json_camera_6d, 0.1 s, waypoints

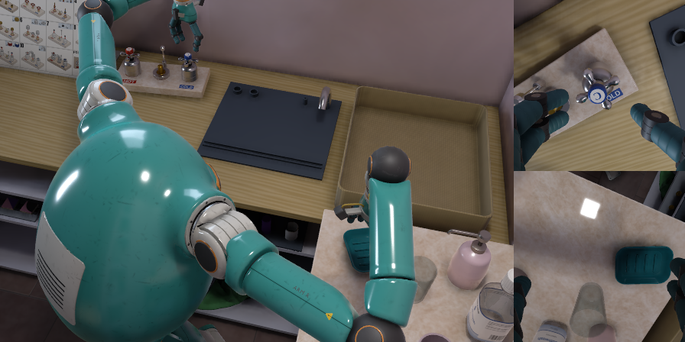R 227 152 1142, -2 68 73, -18 -72 67, 126, tips 0 -75 146, 12 74 147, -12 74 147. L -222 -411 1777, -1 69 72, 74 49 -46, 60, tips 0 39 145, 12 -38 146, -12 -38 147. Base. Camera 1187, 1 -68 -73
{"right": {"position": [0.227, 0.152, 1.142], "rotation": [-0.983, 0.122, -0.137, -0.183, -0.721, 0.669], "gripper": 0.126, "thumb": [0.000, -0.075, 0.146], "index": [0.012, 0.074, 0.147], "middle": [-0.012, 0.074, 0.147]}, "left": {"position": [-0.222, -0.411, 1.777], "rotation": [0.675, -0.529, 0.514, 0.737, 0.494, -0.461], "gripper": 0.060, "thumb": [0.000, 0.039, 0.145], "index": [0.012, -0.038, 0.146], "middle": [-0.012, -0.038, 0.147]}, "base": [0.000, 0.000, 0.000]}

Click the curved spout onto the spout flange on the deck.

{"right": {"position": [0.227, 0.151, 1.142], "rotation": [-0.983, 0.122, -0.137, -0.183, -0.721, 0.668], "gripper": 0.126, "thumb": [0.000, -0.075, 0.146], "index": [0.012, 0.074, 0.147], "middle": [-0.012, 0.074, 0.147]}, "left": {"position": [-0.221, -0.411, 1.778], "rotation": [0.679, -0.527, 0.511, 0.734, 0.496, -0.464], "gripper": 0.060, "thumb": [0.000, 0.040, 0.145], "index": [0.012, -0.037, 0.146], "middle": [-0.012, -0.038, 0.146]}, "base": [0.001, 0.000, -0.044]}
